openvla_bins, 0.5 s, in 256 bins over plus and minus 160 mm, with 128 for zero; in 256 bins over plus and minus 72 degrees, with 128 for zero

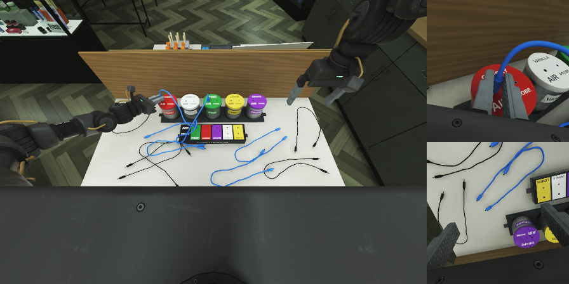R 301 -129 445, 0 46 89, -100 0 0, 110. L -276 -231 742, 57 -52 64, 80 53 -28, 12. Base. Head 0 63. Camera 708, 0 -46 -89

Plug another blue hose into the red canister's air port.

128 128 128 128 128 128 255 128 130 132 128 128 128 1 128 128 128 128 128
